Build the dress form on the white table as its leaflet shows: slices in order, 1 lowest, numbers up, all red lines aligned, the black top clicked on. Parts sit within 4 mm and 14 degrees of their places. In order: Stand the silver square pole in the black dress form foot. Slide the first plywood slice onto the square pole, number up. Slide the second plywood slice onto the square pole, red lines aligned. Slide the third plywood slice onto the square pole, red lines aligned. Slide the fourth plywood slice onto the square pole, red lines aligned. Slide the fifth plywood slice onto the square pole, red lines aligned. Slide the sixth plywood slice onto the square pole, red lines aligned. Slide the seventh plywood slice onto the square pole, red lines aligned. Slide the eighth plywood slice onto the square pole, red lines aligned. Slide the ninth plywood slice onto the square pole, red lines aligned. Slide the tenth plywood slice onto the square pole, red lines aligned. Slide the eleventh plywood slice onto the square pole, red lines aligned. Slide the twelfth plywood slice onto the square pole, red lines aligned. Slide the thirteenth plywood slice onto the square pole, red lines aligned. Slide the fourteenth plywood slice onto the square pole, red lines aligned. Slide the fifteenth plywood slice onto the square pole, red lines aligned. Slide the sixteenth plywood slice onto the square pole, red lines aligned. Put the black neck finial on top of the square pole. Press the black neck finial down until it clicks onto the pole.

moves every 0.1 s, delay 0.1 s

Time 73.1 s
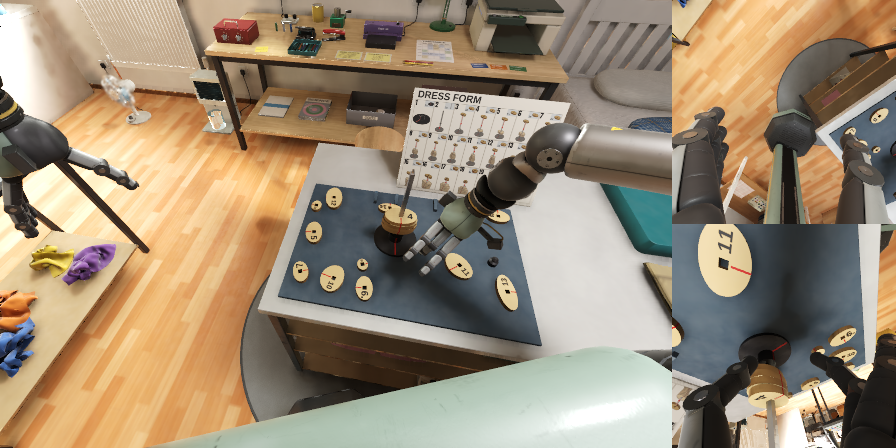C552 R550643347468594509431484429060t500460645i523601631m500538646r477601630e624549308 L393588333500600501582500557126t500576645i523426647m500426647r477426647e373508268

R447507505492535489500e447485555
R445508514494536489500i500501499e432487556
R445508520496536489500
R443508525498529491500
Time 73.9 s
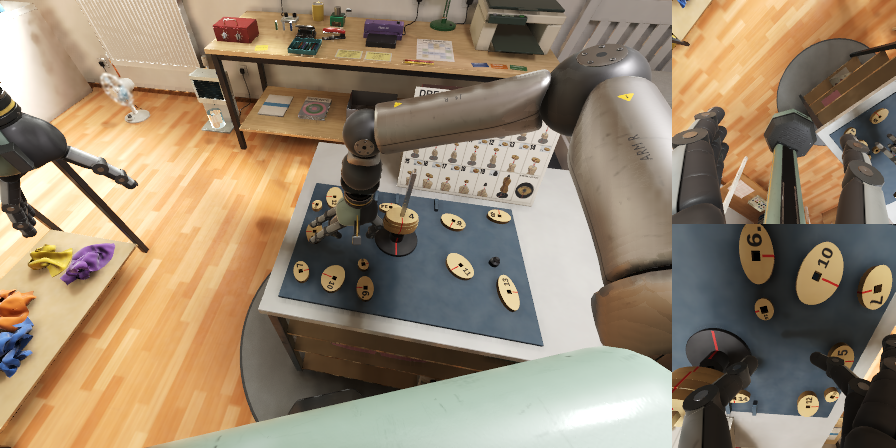C552 R507648359499600509400499499060t500460645i523602629m500538646r477602629e570548341 L393587332500600501582500557126t500576645i523426647m500426647r477426647e374508267

R449516531
R461519523
R475520516
R489515510
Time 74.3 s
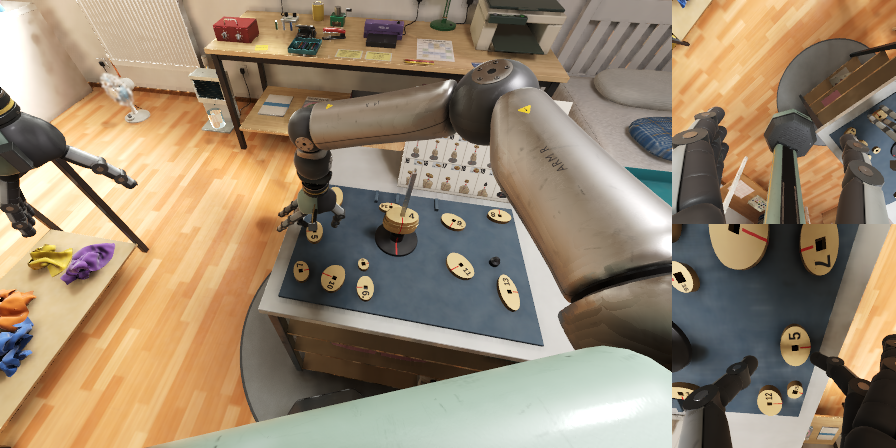C552 R485654371500600509400500499060t500460645i523602629m500538646r477602629e543554341 L393587332500600501582499557126t500576645i523426647m500426647r477426647e374507267

hold
hold
hold
R500510503t500501500m500499500
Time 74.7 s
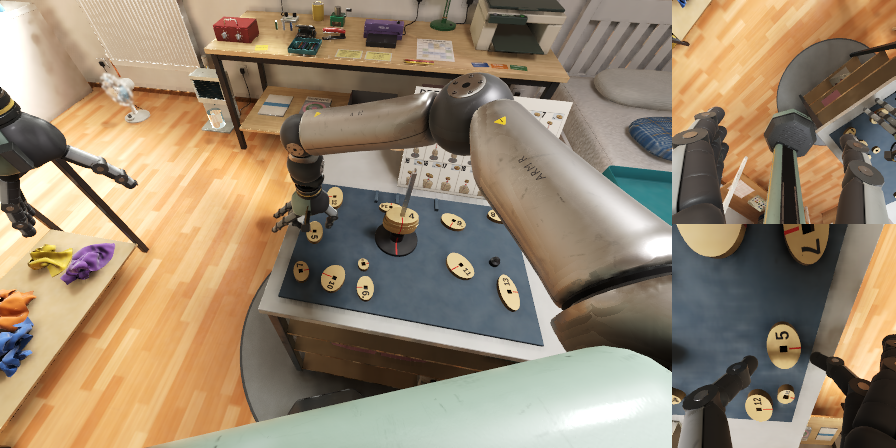C552 R483657373499600510400499499060t500460645i523602629m500538646r477602629e541555341 L393587332500600501582500557126t500576645i523426647m500426647r477426647e374507267

R500518503t500504500m500496500
R500520502t500505500m500495500
R500516503t500505500m500495500
R500512502t500505500m500495500
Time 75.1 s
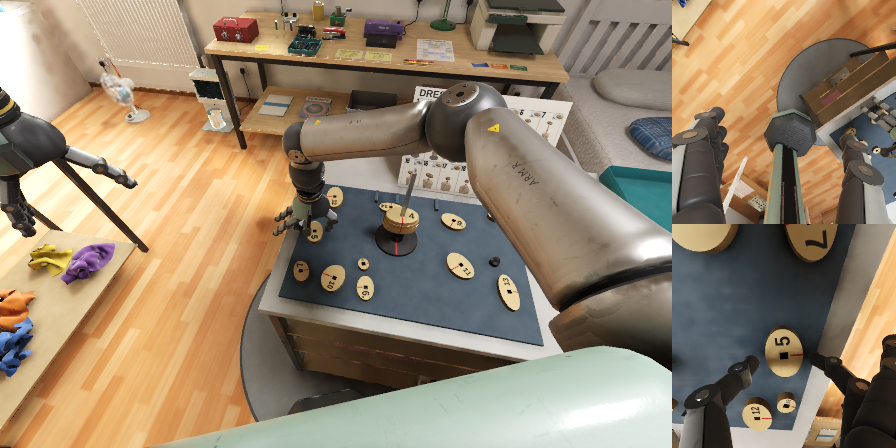C552 R483662373499600510400499499054t500463645i523602629m500535646r477602629e541559341 L393587332500600501582499557126t500576645i523426647m500426647r477426647e374507267

R500509502t500505500m500495500
Rt500505500m500495500
Rt500505500m500495500
Rt500506500m500499500
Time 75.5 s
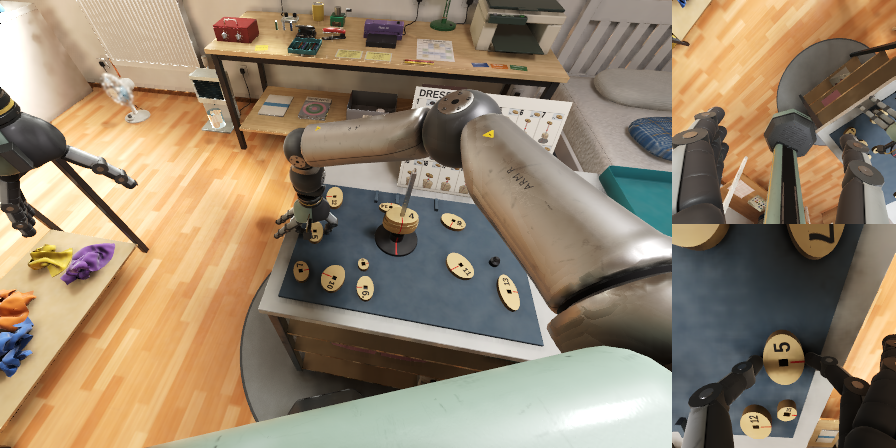C552 R483664373499600510400499499045t500468645i523602629m500530647r477602629e540560341 L393587332500600501582499557126t500576645i523426647m500426647r477426647e374507267

R500501502t500503499i500499501m500496499
R501485502500499500500t500506498i500497503m500490498r500497502
R504466502500496500500t500506498i500494505m500488497r500493506e522466505
R509453502499486500500t500507499i500494505e527454503
R515449501498476500500i500494505r500494505
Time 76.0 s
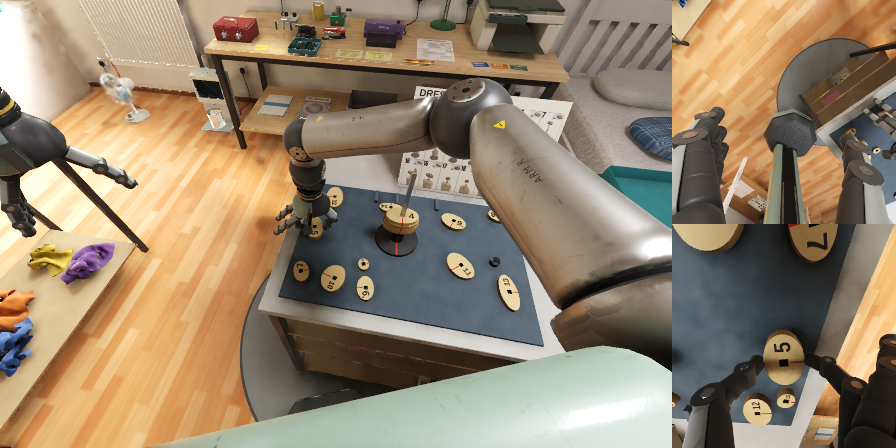C552 R485654372499599510400499494042t500469645i523599632m500529646r477598633e545551342 L393588332500600501582499557126t500576645i523426647m500426647r477426647e374508266

R520450500498470499500t500507499i500494505r500494505
R523450501498466499500i500493505r500494504
R526454501498465499500i500493504r500495503
R529455501498465500500i500494504
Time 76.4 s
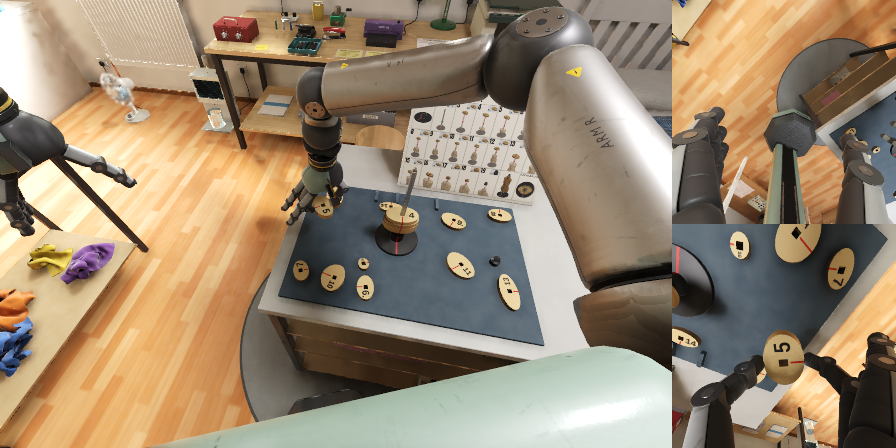C552 R493631372495600507414499450042t500469645i523591638m500529646r477589640e558533340 L393587332500600501582499557126t500576645i523426647m500426647r477426647e374507267

R531456500499465501500i500493504e545458484
R533458500499465501500i500493504e544459481
R536459500499465501500
R538463499500467501500
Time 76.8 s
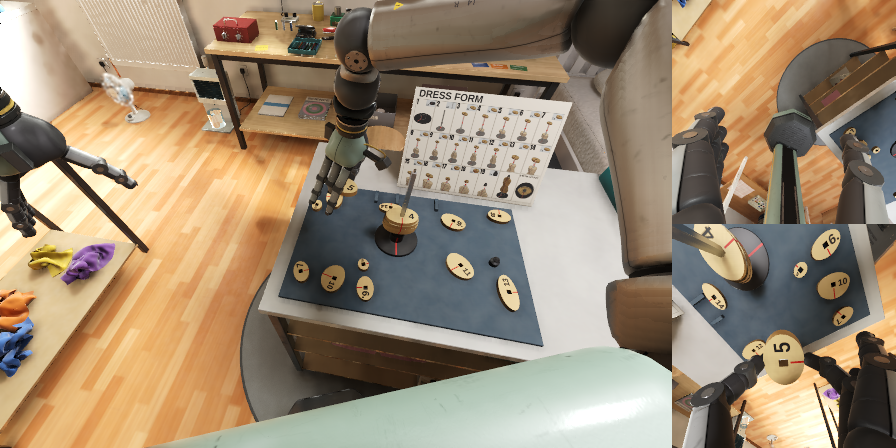C552 R507612371491600504451499413042t500469645i523583643m500529646r477584643e573521334 L393588332500600501582500557126t500576645i523426647m500426647r477426647e373508267

R543464499500472501500i500497501
R548470499500480500500
R550482498500489500500
R549494498499496500500i500498501e547494471
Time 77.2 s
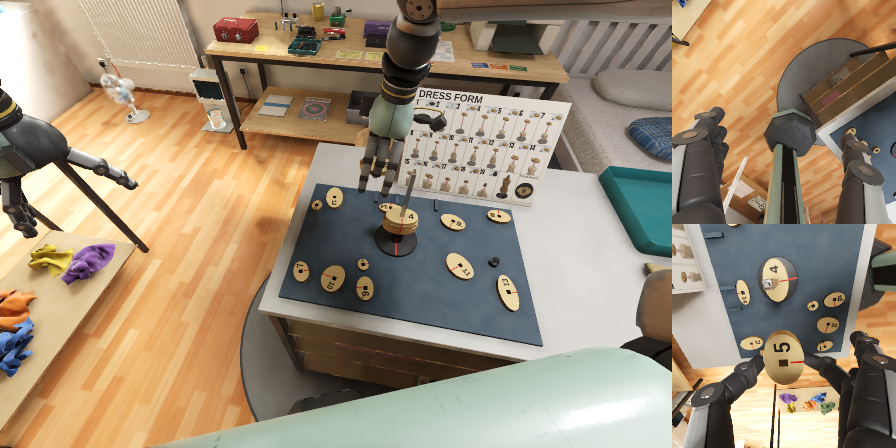C552 R526597370489599502486500401042t500469645i523579644m500529646r477584643e590514325 L393588332500600501582499557126t500576645i523426647m500426647r477426647e373508267

R539503499e539498475
R524508500
R511507501
hold
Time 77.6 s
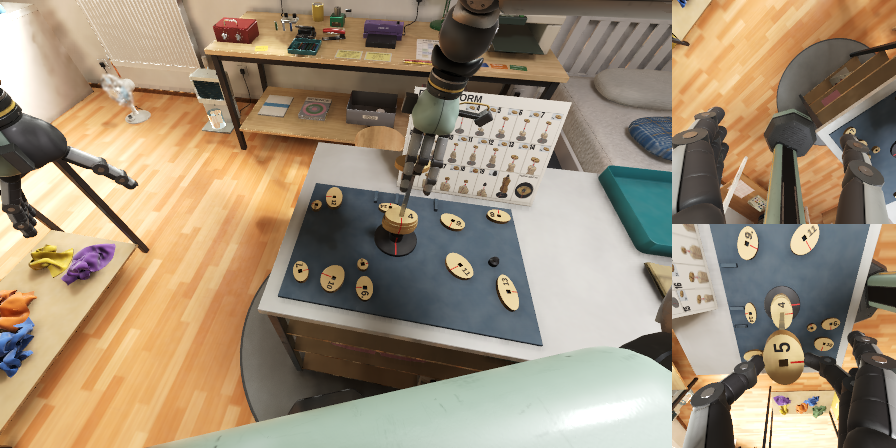C552 R540598368488599501488499401042t500469645i523578645m500529646r477584643e597515321 L393587332500600501582500557126t500576645i523426647m500426647r477426647e373508267

R499501503
hold
hold
R500504502
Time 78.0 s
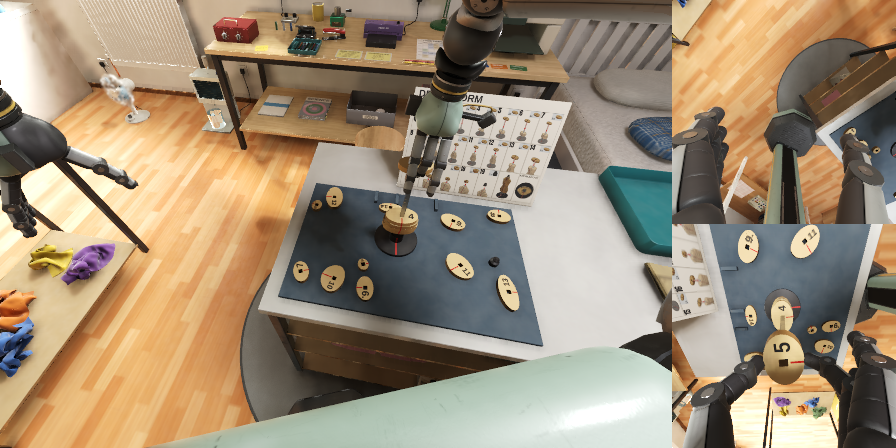C552 R541598368489599501487499401042t500469645i523578645m500529646r477584643e598515321 L393588332500600501582500557126t500576645i523426647m500426647r477426647e373508267

R500506503500500501500
R500507503
R500506502
R500507502500500500500
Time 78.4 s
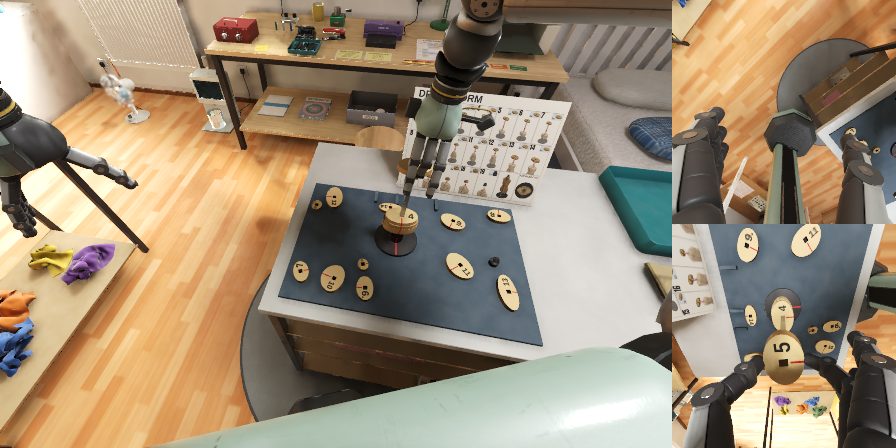C552 R541600369488599501488499401042t500469645i523578645m500529646r477584643e598516321 L393588332500600501582500557126t500576645i523426647m500426647r477426647e373508267

R500507502
R500507502
R500506502
R500505502
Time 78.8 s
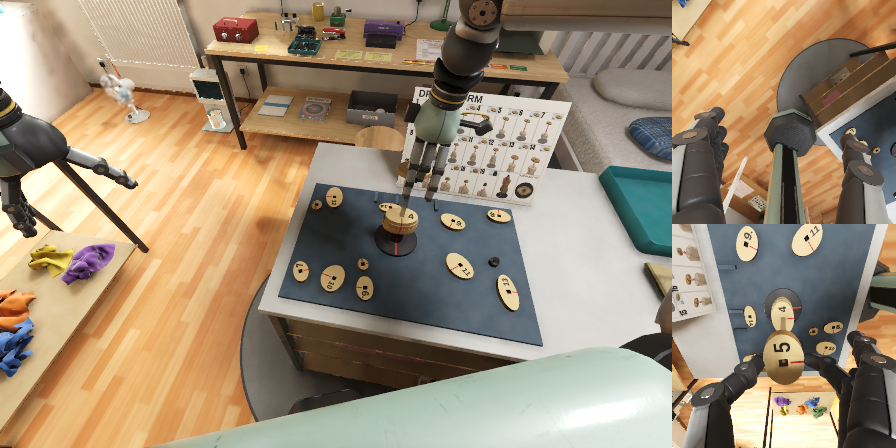C552 R541603369488599501488500401042t500469645i523578645m500529646r477584643e599518322 L393588332500600501582500557126t500576645i523426647m500426647r477426647e373508267

hold
hold
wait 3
R500500502
hold
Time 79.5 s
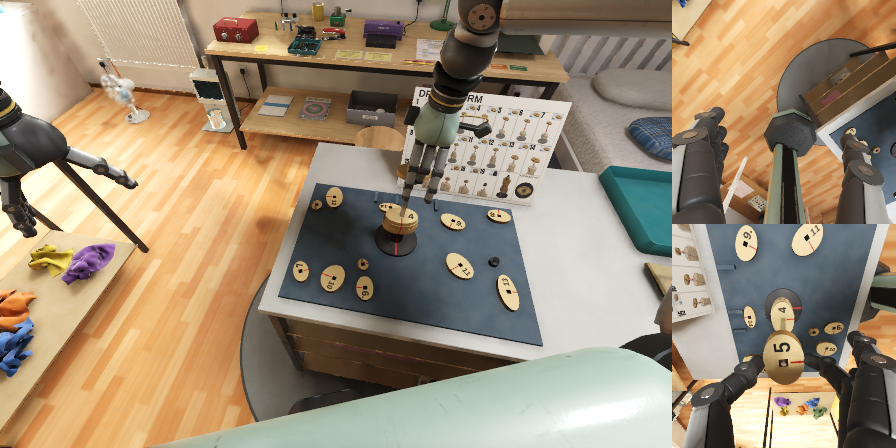C552 R541603369488599501488500401042t500469645i523578645m500529646r477584643e599518322 L393588332500600501582500557126t500576645i523426647m500426647r477426647e373508267

hold
R500513502500500503500
R501525502501500508500t500506498i500501499m500491498
R502528502501500513500t500506499i500502499r500506496
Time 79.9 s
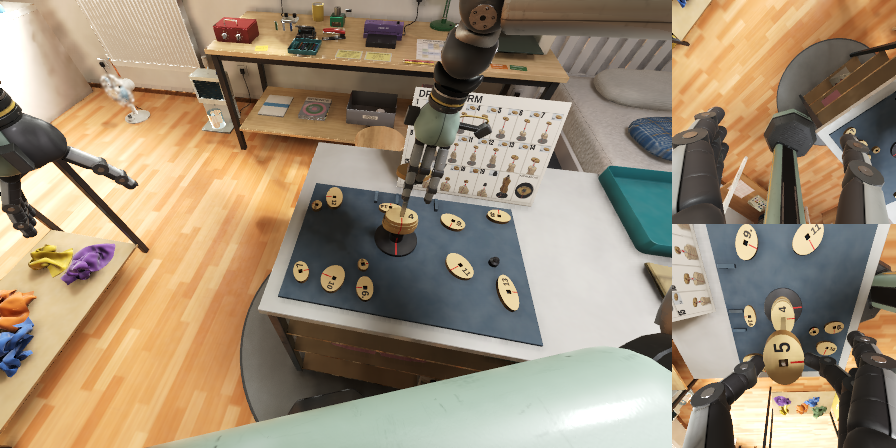C552 R541606369485599502488500401042t500469645i523578645m500529646r477584643e603522322 L393588332500600501582499557126t500576645i523426647m500426647r477426647e374508267

R503526502501500517500t500505499i500503498m500492499
R503525501502499518500i500504498r500507496e547535470
R503526501502500519500i500504498r500506496
R503526502502500518500i500504498m500492499r500505496
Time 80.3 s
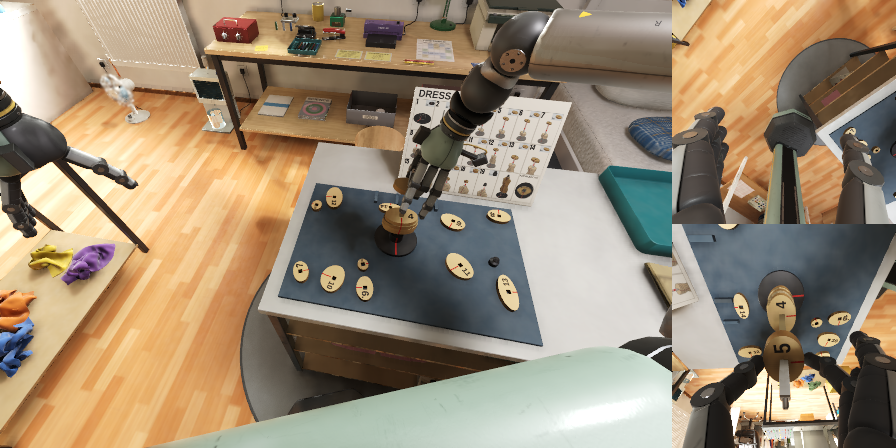C552 R541616368464593503488499401043t500469645i523580644m500529647r477587642e613532317 L393588332500600501582500557126t500576645i523426647m500426647r477426647e373508267

R502529502502500516500r500503498
R502536502501500511500i500502499m500493498r500499500
R501541502i500502499
R500535501r500499500
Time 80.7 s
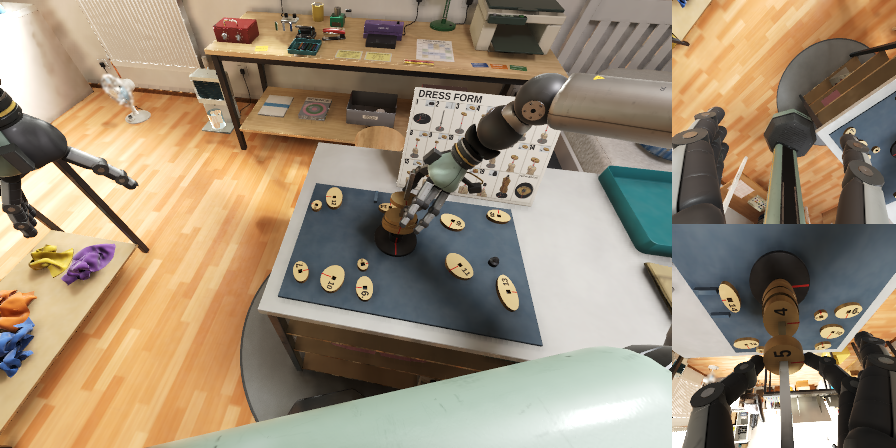C552 R542628369445583506488499401043t500469645i523584642m500529647r477591638e621544311 L393588332500600501582500557126t500576645i523426647m500426647r477426647e373508267

R500524502r500497501
R500514501
R500506501
hold
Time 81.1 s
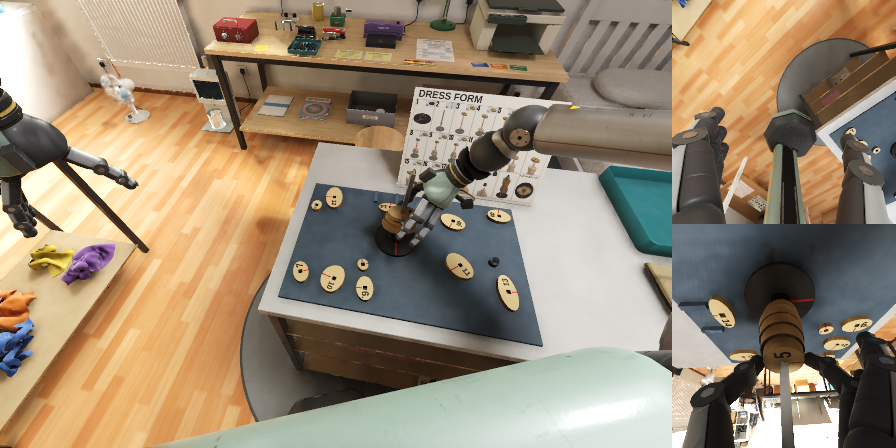C552 R542638369444583506488499401043t500469645i523585641m500529646r477587640e620548313 L393588332500600501582500557126t500576645i523426647m500426647r477426647e373508267

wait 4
R500503502
hold
hold
R501502502t500503499i500501500m500495499
Rt500501500m500498500
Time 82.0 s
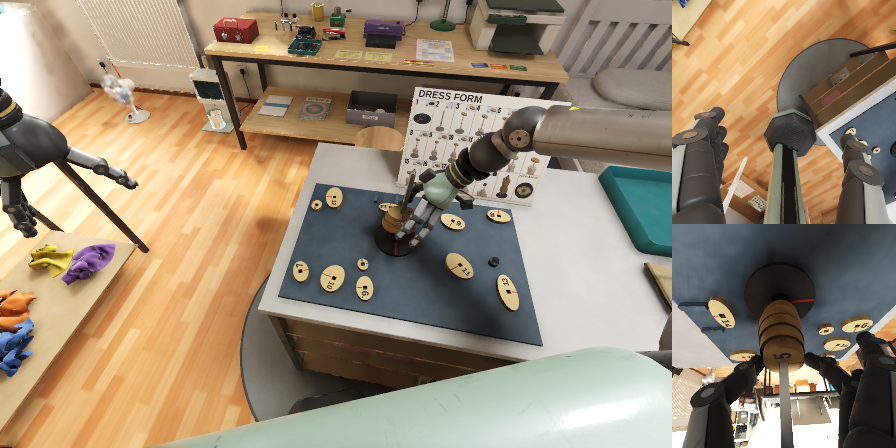C552 R542638369444583506488499401043t500469645i523585641m500529646r477586640e620548313 L393588332500600501582500557126t500576645i523426647m500426647r477426647e373508267

R501503502t500499500i500499500m500501500
hold
Rt500499500m500501500
R503501501t500499500m500501500
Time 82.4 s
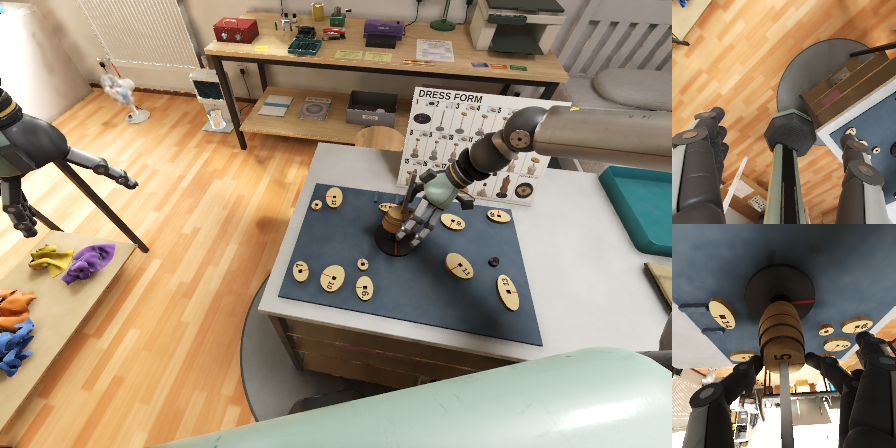C552 R542639369444583506488499401046t500468645i523584641m500531646r477586640e620548313 L393588332500600501582500557126t500576645i523426647m500426647r477426647e373508267

R518499498499502500500t500496500m500503500
R534497492497505498500t500495500m500504500
R540499482492514495500i500507496r500506497
R536502473488522492500i500512493r500511493
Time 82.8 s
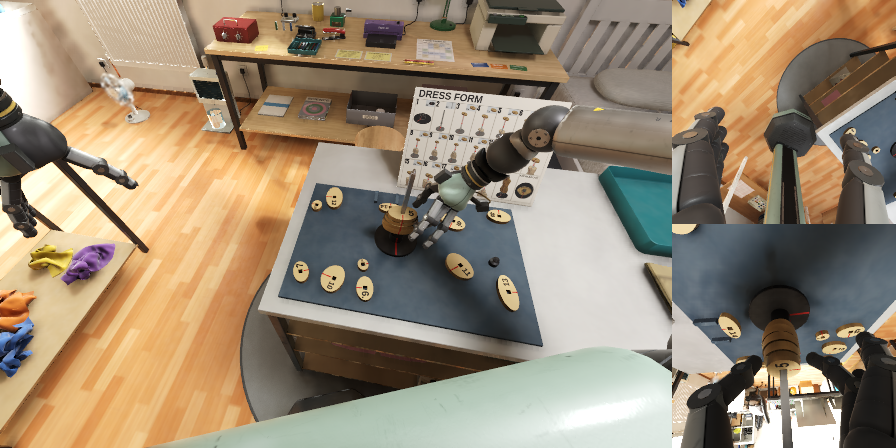C552 R554638364448585507478494403053t500464645i523586641m500534646r477588640e627549304 L393588332500600501582500557126t500576645i523426647m500426647r477426647e373508267

R515507467486527490500i500513492r500512492
R491512466486529489500i500509493r500509493
R472513469487532488500i500506495r500506495
R461513473488534488500i500504496
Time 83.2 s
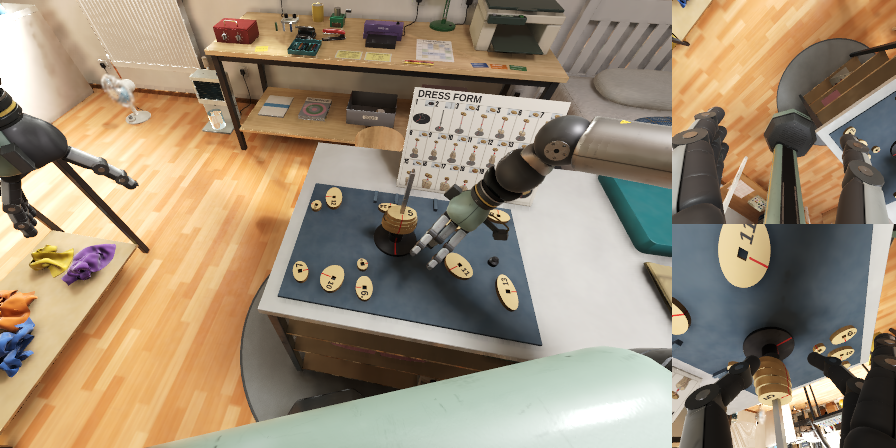C552 R554641350465593508438483424054t500463645i523599632m500535646r477600631e628549302 L393588332500600501582500557126t500576645i523426647m500426647r477426647e373508268

R456513476490535489500r500502498
R456512479492535489500e465489542
R458511481494534490500i500501499r500501499e452489546
R458512481496534490500
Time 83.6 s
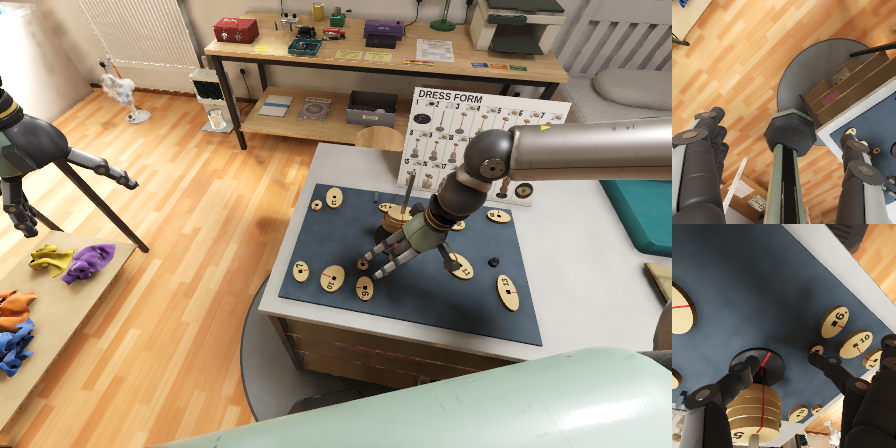C552 R536646339485598510406489467054t500463645i523602629m500535646r477602629e610546323 L393588332500600501582500557126t500576645i523426647m500426647r477426647e373508267

R457516481497531491500
R456519481499525493500
R464521485500516496500
R478521490
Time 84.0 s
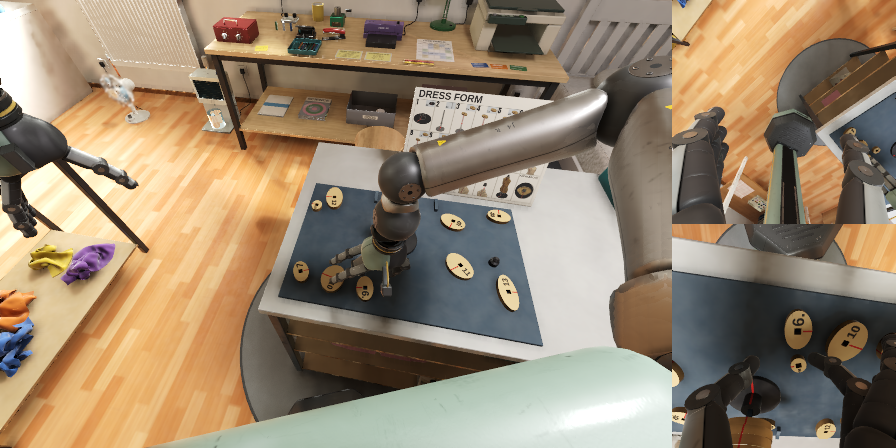C552 R520652332498599510400498501054t500463645i523602629m500535646r477602629e588548336 L393588332500600501582500557126t500576645i523426647m500426647r477426647e374508267

R490516496e484502505
Re494497502
hold
R500502501
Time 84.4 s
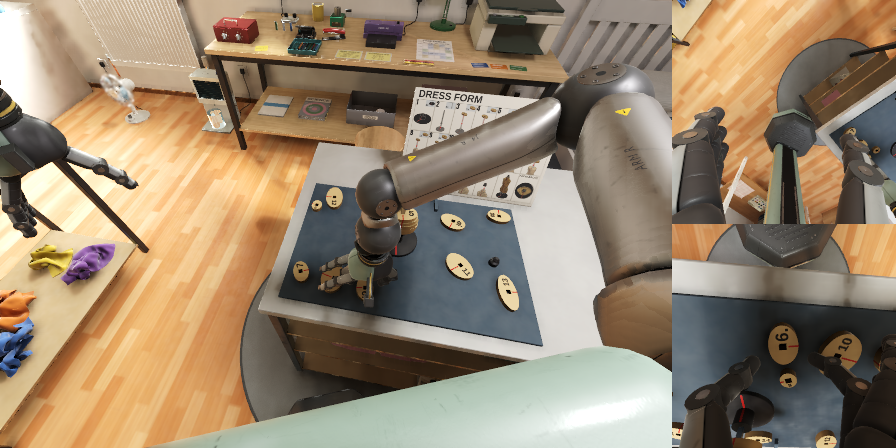C552 R516657330499599510400499504054t500463645i523602629m500535646r477602629e578552340 L393588332500600501582500557126t500576645i523426647m500426647r477426647e373508267

hold
hold
R500510502500501500500t500502500m500498500
R500518501500502500500t500505500m500495500
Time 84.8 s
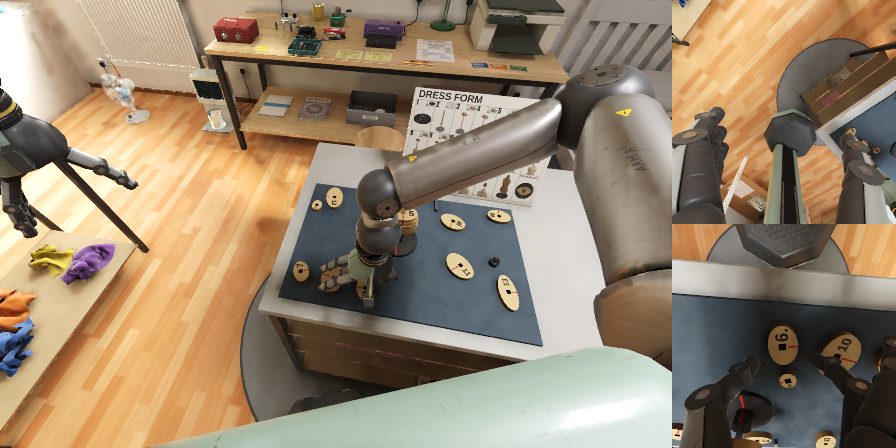C552 R516658330499599510400498505054t500463645i523602629m500535646r477602629e578553340 L393588332500600501582499557126t500576645i523426647m500426647r477426647e373508267

R501519501
R501515501t500505500m500495500
R500511501t500505500m500495500
R500508501t500505500m500495500
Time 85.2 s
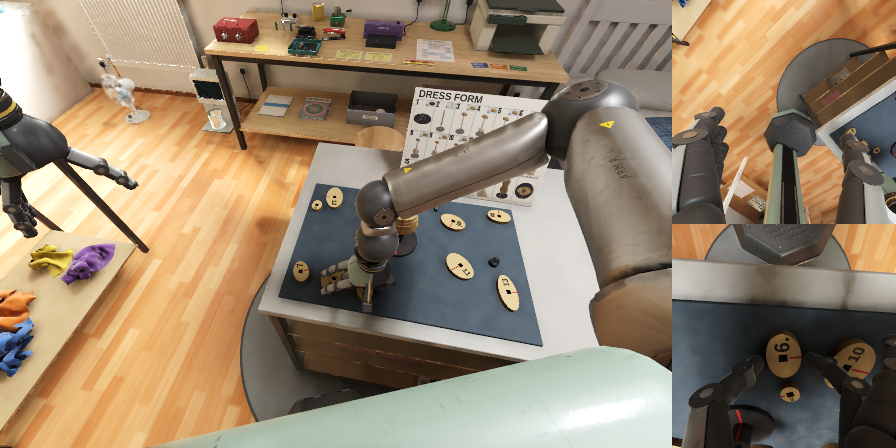C552 R516664329499599510400499506043t500468645i523602629m500529647r477602629e577557340 L393588332500600501582500557126t500576645i523426647m500426647r477426647e373508267

R500505502t500505500m500495500
Rt500501500m500499500
Rt500504499i500499501m500495499r500499501
R500500502t500507498i500497503m500490497r500495504
R502483505499499500500i500494505r500494505
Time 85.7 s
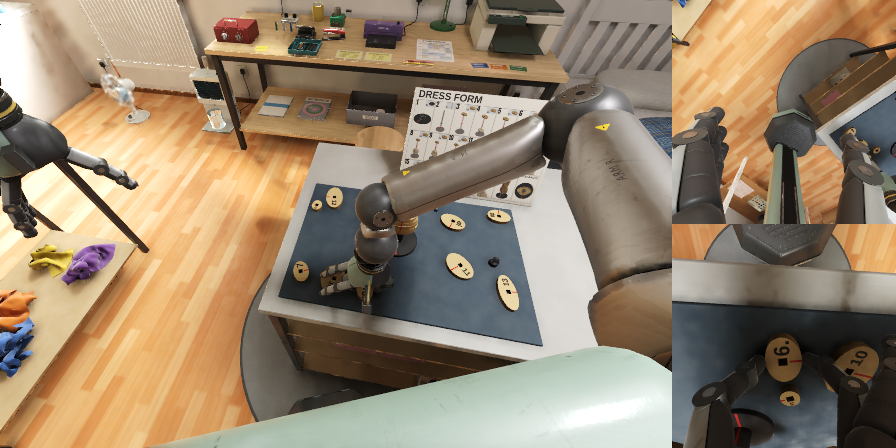C552 R516665330499599510400499506039t500471645i523602630m500527647r477602630e577557340 L393588332500600501582499557126t500576645i523426647m500426647r477426647e373508267

R505464508499495499500t500507498i500494505m500489497r500494505
R508452512499485499500i500494505m500490498r500494505e518457493
R510447516498475499500i500493505r500493505
R511447518498468499500i500493505r500493504
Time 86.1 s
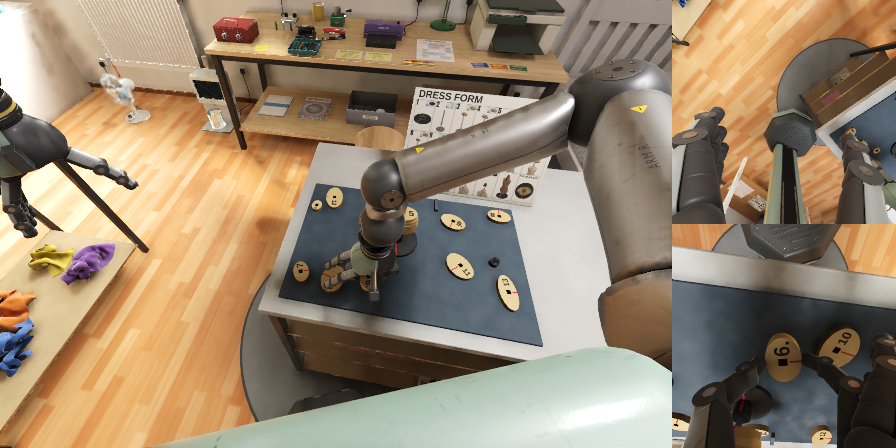C552 R519648333498600509400499490037t500471645i523595635m500527646r477594636e585543337 L393588332500600501582499557126t500576645i523426647m500426647r477426647e373508267

R511448520498464500500i500493504r500493504
R512449521498463500500t500506499i500493504r500493504e530462477
R512449522499464500500i500493504m500489497r500493504e524456474
R513449523500463500500i500493504r500493503e522459473
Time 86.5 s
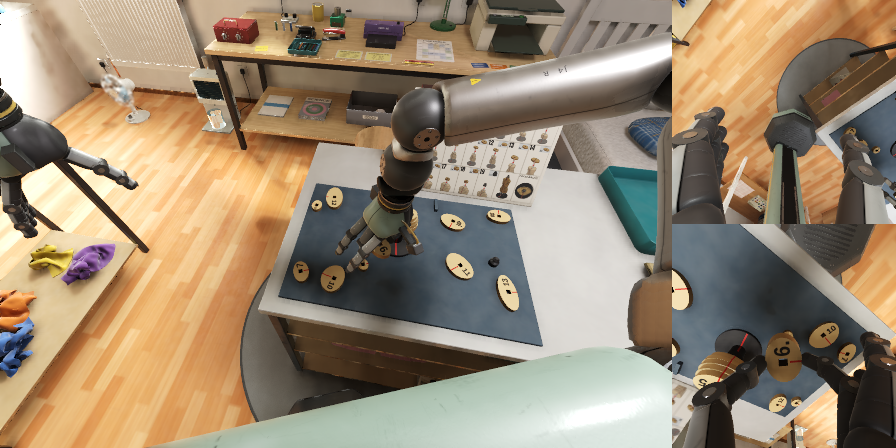C552 R523627340494600506415499447037t500472645i523587640m500527647r477587640e593533331 L393588332500600501582500557126t500576645i523426647m500426647r477426647e373508267

R514452524500463500500i500493504r500494503e522469474
R517456528500464501500e518469473
R520459534500465501500e515470474
R523470540500471501500e512480480
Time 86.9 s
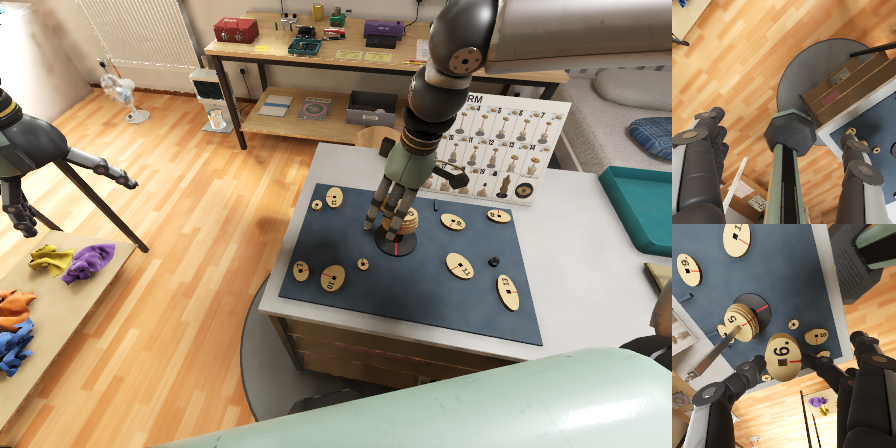C552 R530603352490599503462499407037t500471645i523579645m500526646r477579644e599516321 L393588332500600501582500557126t500576645i523426647m500426647r477426647e373508267

R524486541500480501500e510491487
R520498535500489501500
R514506526
R508507513
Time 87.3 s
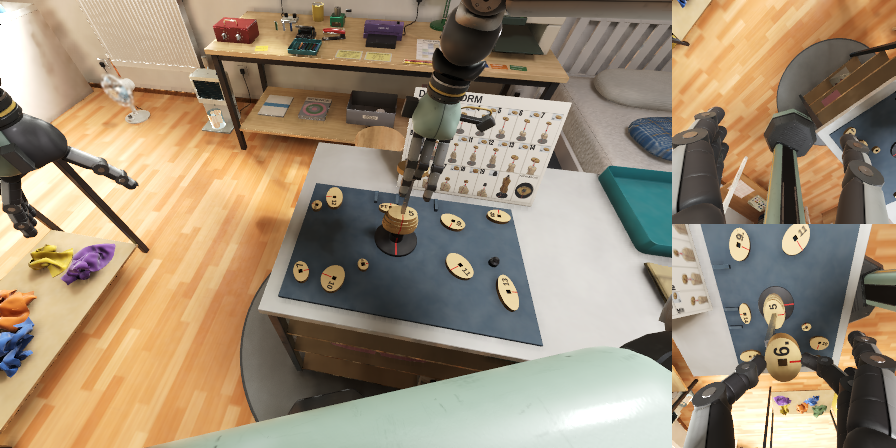C552 R540597367488599500487499401037t500471645i523578645m500526646r477579644e598515321 L393588332500600501582500557126t500576645i523426647m500426647r477426647e373508267

R502503505
R500501502501500499500
hold
hold
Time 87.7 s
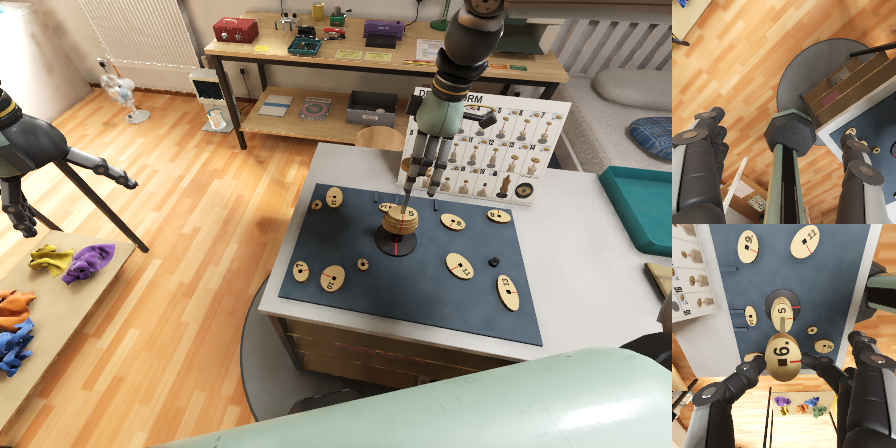C552 R541598368489599501488500401037t500471645i523578645m500526646r477579645e598515321 L393588332500600501582500557126t500576645i523426647m500426647r477426647e373508267

hold
R499504502499501501500
R499506502
R499506502
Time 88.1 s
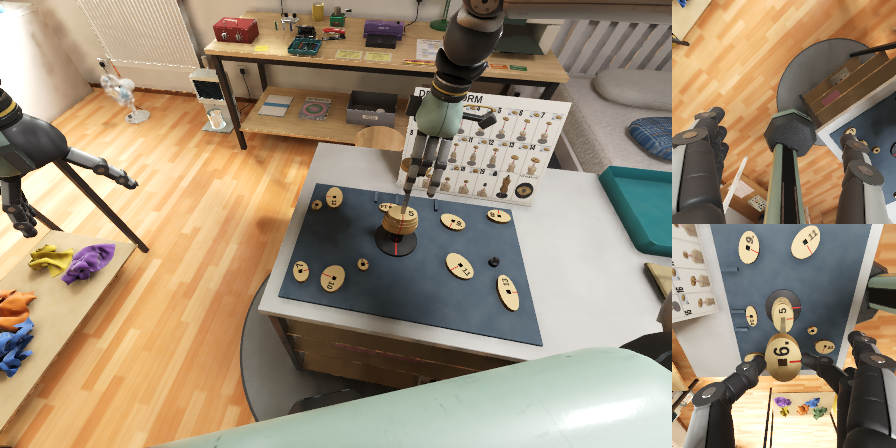C552 R541599368488599501487499401037t500471645i523578645m500526646r477579645e598516321 L393588332500600501582500557126t500576645i523426647m500426647r477426647e373508267

R499506502
R500507502
R500507502
R500507502
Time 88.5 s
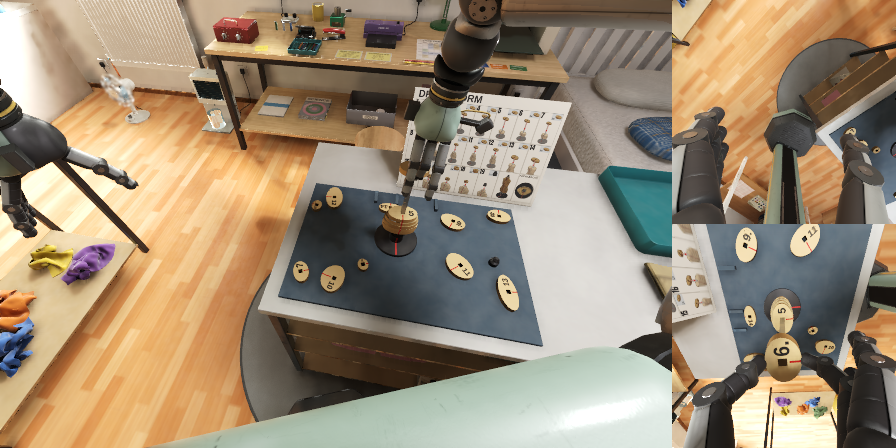C552 R541601368488599501487499401037t500471645i523578645m500526646r477579645e598517322 L393588332500600501582500557126t500576645i523426647m500426647r477426647e373508267

R500507502
R500505502
hold
hold
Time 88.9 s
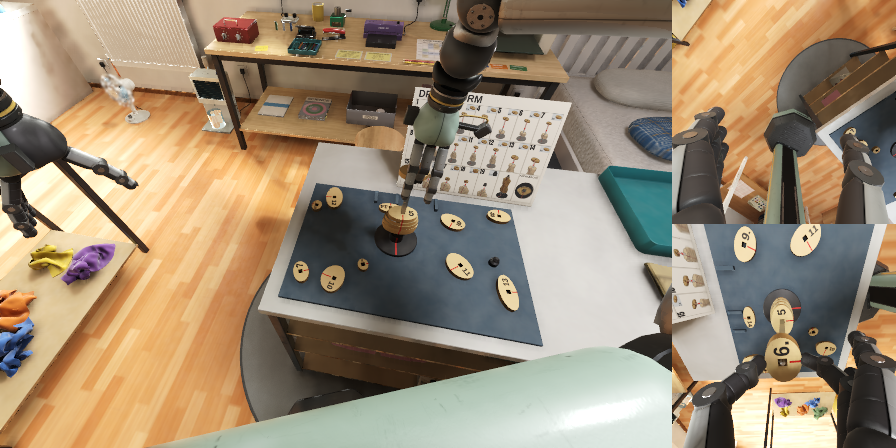C552 R541603368488599501487499401037t500471645i523578645m500526646r477579645e599518322 L393588332500600501582500557126t500576645i523426647m500426647r477426647e373508267

hold
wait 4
R500511502500500503500
R501522502500500507500t500506499i500501499m500491498
R502527501501499512500i500502499m500492498r500502499
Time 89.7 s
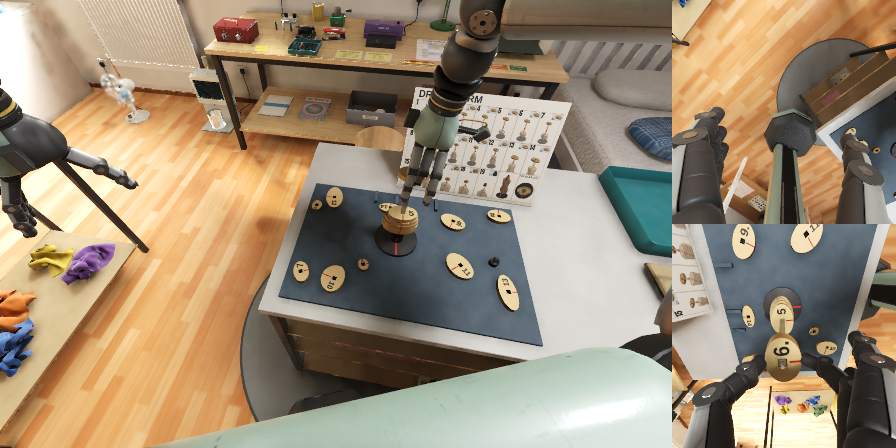C552 R541607368483599501487499401037t500471645i523578645m500526646r477579645e602521322 L393588332500600501582499557126t500576645i523426647m500426647r477426647e374508267

R503525501502499516500t500505499i500503498r500503499
R503523502502500518500i500504498r500504498e546533471
R503524502502500518500i500504498m500493499r500503498e542535470
R503525502502500517500r500503499
